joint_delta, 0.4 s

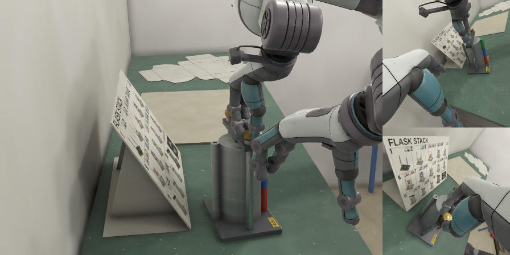R joints 135 -8 -100 87 100 -115 164, 595 220 242, 0 -1 -100, 27 -96 1, 14, tips 16 42 152, 34 72 154, 10 80 155. L joints 82 99 -53 107 134 -60 -46, 552 502 261, 3 -23 -97, -66 73 -19, 119, tips 22 14 152, 30 -130 154, 6 -130 154. Torso joints 450. Base. Camera 734 1163 620, -3 -93 -36, -100 4 -4

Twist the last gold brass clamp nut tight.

R499503503502503502499503t499498500i500501500m500501500 B500500500
